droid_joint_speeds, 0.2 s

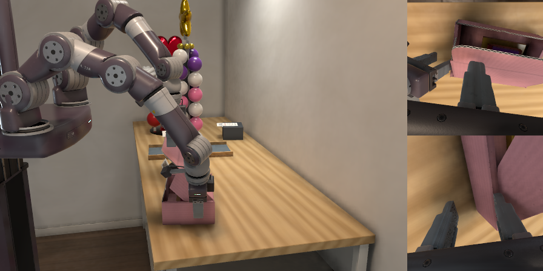R joints 8 50 48 45 36 46 -36, 520 -156 75, 0 43 -90, -2 90 43, 51. L joints -35 40 6 87 0 46 36, 440 -76 249, 0 1 -100, -2 100 1, 0. Torso joints 787. Base. Camera 546 -1235 572, -1 97 -25, 100 0 -1

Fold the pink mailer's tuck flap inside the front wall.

[0.01, 0.01, -0.01, -0.01, 0.00, 0.01, 0.00, 0.47, -0.01, 0.03, -0.01, -0.03, -0.01, 0.03, 0.03, 1.00, 0.000, 0.000, 0.000, 0.00]
